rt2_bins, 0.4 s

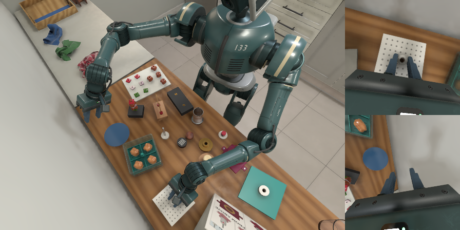R 627 -294 263, 48 -19 -86, 86 -8 50, 38. L 684 126 44, 56 -14 -82, -24 -97 0, 26. Base. Camera 688 193 866, -35 -33 -88, -58 81 -7

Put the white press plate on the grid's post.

0 128 128 128 128 128 128 166 115 100 186 128 128 107 255 128 128 128
